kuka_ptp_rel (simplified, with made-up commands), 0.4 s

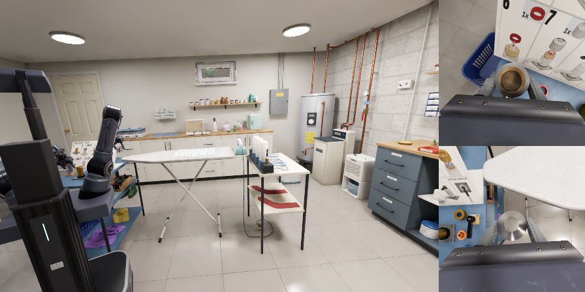R joints 23 1 30 112 135 -47 47, 460 -280 235, 49 -17 -86, -33 -94 0, 57. L joints 22 61 50 75 88 -50 48, 704 158 72, 58 -4 -81, -7 -100 0, 57. Torso joints 459. Base. Camera -1174 -454 543, 88 -41 -23, -43 -90 -5

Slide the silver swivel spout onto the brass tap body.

R: PTP_REL {A1 0.01, A2 0.09, A3 -0.01, A4 0.07, A5 -0.14, A6 0.10, A7 0.13}
R: GRIP(52.0)
L: PTP_REL {A1 -1.97, A2 -6.73, A3 3.86, A4 5.33, A5 3.10, A6 -6.46, A7 3.19}
L: GRIP(47.5)
